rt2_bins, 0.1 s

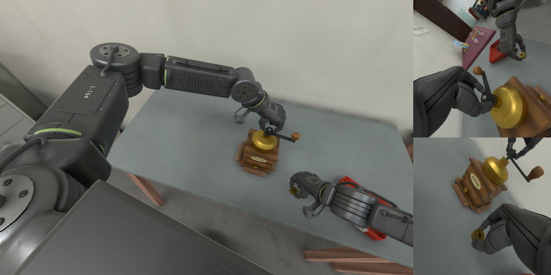R 416 -148 64, 0 0 -100, 83 56 0, 10, tips 13 22 104, 13 53 105, 6 37 54, -8 34 49, -18 33 44. L 523 -6 186, 19 -9 -98, -15 98 -12, 10, tips 13 -22 104, 13 -52 106, 6 -37 53, -8 -36 47, -18 -35 43. Base. Camera 119 32 625, 53 25 -81, 43 -90 0

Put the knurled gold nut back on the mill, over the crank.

0 136 124 143 128 128 140 255 128 128 128 128 128 128 128 128 128 128 128 128 128 128 128 128 128 127 128 128 128 255 128 128 128 128 128 128 128 128 128 128 128 128 128 128 128 128 128 128
